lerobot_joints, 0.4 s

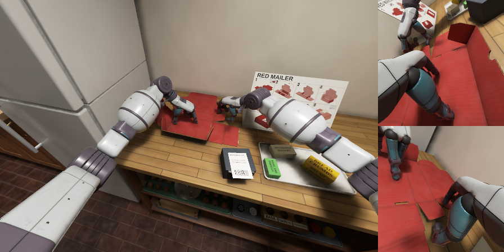R joints 72 45 -54 87 60 -47 4, 853 -232 29, 15 8 -99, 86 47 17, 35, tips 23 20 139, 23 96 141, 9 54 93. L joints 74 14 -39 68 70 -83 -57, 814 -3 21, 1 0 -100, -3 100 0, 71, tips 22 5 154, 20 -118 156, 9 -56 79. Torso joints 486. Base. Head -2 44. Camera 189 -2 594, 72 -2 -70, -3 -100 0
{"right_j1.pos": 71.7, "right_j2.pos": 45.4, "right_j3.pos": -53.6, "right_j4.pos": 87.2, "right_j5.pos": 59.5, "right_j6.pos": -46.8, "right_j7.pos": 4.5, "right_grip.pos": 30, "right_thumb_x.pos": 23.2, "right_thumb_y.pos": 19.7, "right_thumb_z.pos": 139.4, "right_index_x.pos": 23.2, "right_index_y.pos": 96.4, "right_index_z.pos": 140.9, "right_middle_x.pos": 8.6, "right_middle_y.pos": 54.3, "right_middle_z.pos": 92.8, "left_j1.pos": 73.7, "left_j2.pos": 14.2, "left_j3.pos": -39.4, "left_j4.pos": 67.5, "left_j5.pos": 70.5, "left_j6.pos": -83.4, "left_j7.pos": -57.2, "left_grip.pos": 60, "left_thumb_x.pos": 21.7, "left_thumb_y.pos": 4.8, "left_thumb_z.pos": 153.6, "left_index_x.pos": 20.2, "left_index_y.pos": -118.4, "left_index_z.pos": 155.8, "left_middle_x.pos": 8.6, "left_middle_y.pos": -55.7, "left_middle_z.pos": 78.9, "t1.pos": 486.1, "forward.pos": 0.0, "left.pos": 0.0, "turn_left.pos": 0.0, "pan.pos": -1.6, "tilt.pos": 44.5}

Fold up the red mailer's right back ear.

{"right_j1.pos": 71.5, "right_j2.pos": 44.8, "right_j3.pos": -53.7, "right_j4.pos": 85.9, "right_j5.pos": 59.6, "right_j6.pos": -46.3, "right_j7.pos": 3.7, "right_grip.pos": 30, "right_thumb_x.pos": 23.4, "right_thumb_y.pos": 19.7, "right_thumb_z.pos": 139.3, "right_index_x.pos": 23.2, "right_index_y.pos": 96.4, "right_index_z.pos": 140.9, "right_middle_x.pos": 8.6, "right_middle_y.pos": 54.3, "right_middle_z.pos": 92.9, "left_j1.pos": 73.1, "left_j2.pos": 13.8, "left_j3.pos": -39.6, "left_j4.pos": 65.9, "left_j5.pos": 70.5, "left_j6.pos": -82.5, "left_j7.pos": -58.8, "left_grip.pos": 48, "left_thumb_x.pos": 22.2, "left_thumb_y.pos": -10.3, "left_thumb_z.pos": 155.6, "left_index_x.pos": 21.9, "left_index_y.pos": -108.2, "left_index_z.pos": 157.7, "left_middle_x.pos": 8.6, "left_middle_y.pos": -55.7, "left_middle_z.pos": 78.8, "t1.pos": 484.8, "forward.pos": 0.0, "left.pos": 0.0, "turn_left.pos": 0.0, "pan.pos": -1.6, "tilt.pos": 44.5}
